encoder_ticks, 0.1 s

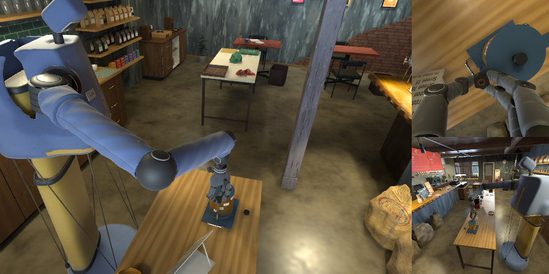R joints 79 44 -98 98 -76 -11 110, 750 -272 189, 1 0 -100, 84 55 1, 20, tips 0 -23 176, 15 22 177, -15 19 177. Torso joints 917. Base. Camera 586 -1205 1146, 8 84 -53, 100 -8 3
2951,2546,936,3164,1186,1925,3305,20,0,-23,176,15,22,177,-15,19,177,917,0,0,2048

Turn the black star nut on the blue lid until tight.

2931,2547,966,3162,1172,1915,3572,5,0,-10,172,15,15,175,-15,14,175,918,0,0,2048
